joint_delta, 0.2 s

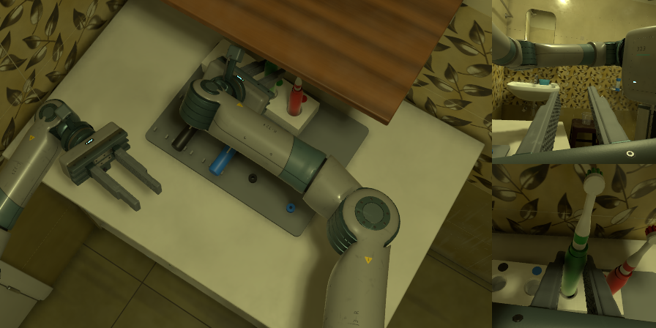R joints 80 16 -80 74 27 -98 -90, 858 -195 967, 60 -50 -63, -64 -77 0, 26. L joints 58 22 -54 62 -24 102 -70, 569 45 1032, -66 -73 21, -69 69 24, 40. Torso joints 664. Base. Camera 234 -137 2109, 34 0 -94, -1 -100 0

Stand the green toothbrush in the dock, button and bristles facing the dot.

R496501499502497502503490 B500500500
